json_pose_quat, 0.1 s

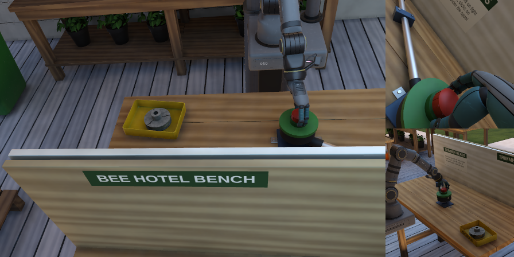R 511 48 119, -1 -1 -100, 99 14 -1, 53, tips 13 6 105, 18 73 106, 3 72 106. Base. Camera 1263 -109 918, -65 -16 -74, -9 99 -13
{"arm": {"position": [0.511, 0.048, 0.119], "rotation": [0.001, -0.658, -0.753, 0.006], "gripper": 0.053, "thumb": [0.013, 0.006, 0.105], "index": [0.018, 0.073, 0.106], "middle": [0.003, 0.072, 0.106]}, "base": [0.000, 0.000, 0.000]}

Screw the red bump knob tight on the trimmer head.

{"arm": {"position": [0.512, 0.047, 0.121], "rotation": [0.000, -0.533, -0.846, 0.002], "index": [0.017, 0.073, 0.106]}}
